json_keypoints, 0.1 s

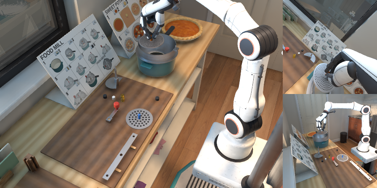R 576 -194 253, 0 1 -100, 98 21 0, 0, tips 22 57 176, 34 77 178, 8 76 177, -14 61 80, -31 59 72. Camera 67 851 999, 34 -63 -70, -88 -47 -1
{"arm": {"points": [575.9, -194.6, 372.8, 566.0, -196.0, 252.8, 585.5, -191.8, 252.8], "thumb": [21.8, 57.5, 175.5], "index": [33.8, 76.8, 178.2], "middle": [8.2, 75.7, 176.9], "ring": [-14.1, 60.9, 79.7], "little": [-30.9, 59.1, 72.1]}}

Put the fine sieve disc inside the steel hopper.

{"arm": {"points": [576.9, -235.4, 345.3, 567.4, -236.7, 225.3, 587.3, -234.5, 225.3], "thumb": [22.7, 66.3, 172.5], "index": [32.0, 71.0, 176.0], "middle": [8.2, 72.3, 175.3], "ring": [-14.5, 60.5, 79.8], "little": [-30.2, 58.6, 72.5]}}
